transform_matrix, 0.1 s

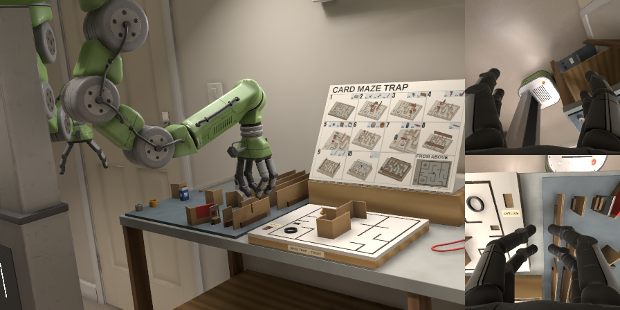R 412 -267 105, 1 1 -100, -1 100 1, 17, tips 19 -17 147, 18 16 147, -18 17 147, -18 -16 146. L 341 467 137, 0 0 -100, 83 -55 0, 126, tips 18 74 147, 18 -74 147, -18 -74 147, -18 74 147. Base. Camera -624 -1189 462, 71 68 -18, 68 -73 -10
right matrix: -1.000 -0.008 0.007 0.412 -0.008 1.000 0.008 -0.267 -0.007 0.008 -1.000 0.105; gripper: 0.017; thumb: 0.019 -0.017 0.147; index: 0.018 0.016 0.147; middle: -0.018 0.017 0.147; ring: -0.018 -0.016 0.146
left matrix: 0.553 0.833 -0.002 0.341 0.833 -0.553 0.001 0.467 -0.001 -0.003 -1.000 0.137; gripper: 0.126; thumb: 0.018 0.074 0.147; index: 0.018 -0.074 0.147; middle: -0.018 -0.074 0.147; ring: -0.018 0.074 0.147
base: 0.000 0.000 0.000

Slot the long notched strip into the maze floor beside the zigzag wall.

right matrix: -1.000 0.000 0.000 0.404 0.000 1.000 0.018 -0.244 0.000 0.018 -1.000 0.098; thumb: 0.019 -0.017 0.146; index: 0.018 0.017 0.147; ring: -0.018 -0.017 0.146
left matrix: 0.553 0.833 -0.002 0.341 0.833 -0.553 0.001 0.467 0.000 -0.002 -1.000 0.137
